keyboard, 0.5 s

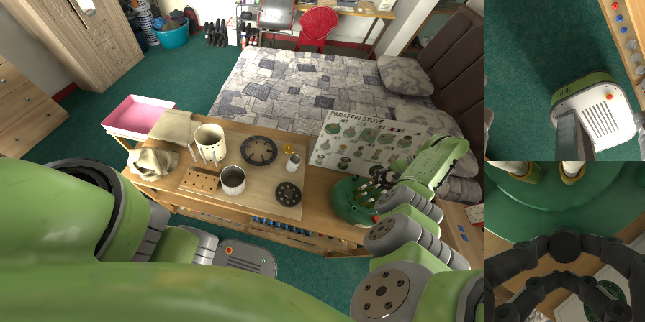R 639 672 305, -7 100 -4, -50 0 87, 19, tips 18 -17 146, 18 18 146, -18 1 145, -18 -8 146. L -496 731 117, 0 100 0, 70 0 71, 126, tips 18 74 147, 18 -74 147, -18 -74 147, -18 74 147. Base. Camera 781, 0 85 53, 100 0 0

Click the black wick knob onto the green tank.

R> f9 x15
